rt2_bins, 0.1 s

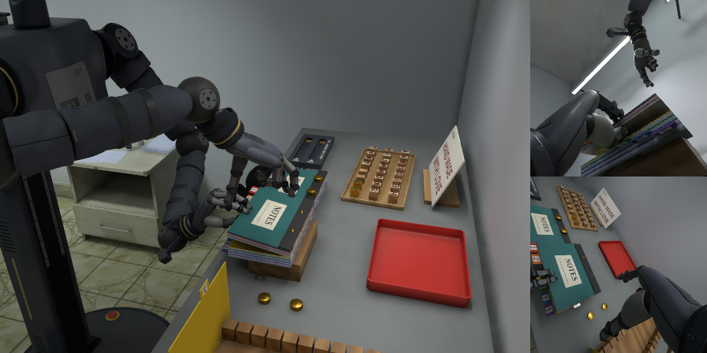R 584 -96 1012, 0 0 -100, 81 59 0, 96, tips 15 -12 123, 24 103 125, 6 106 125, -10 40 66, -22 39 59. L 503 29 885, 100 9 1, 1 0 -100, 8, tips 15 -31 124, 24 -54 125, 6 -54 125, -10 -43 56, -22 -42 51. Base. Camera 846 -816 1433, -29 84 -45, 95 32 -2

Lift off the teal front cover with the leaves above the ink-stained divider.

0 128 128 128 128 128 128 0 128 128 128 128 128 128 128 128 128 128 128 128 128 128 128 128 127 129 129 124 128 255 128 128 128 128 128 128 128 128 128 128 128 128 128 128 128 128 128 128
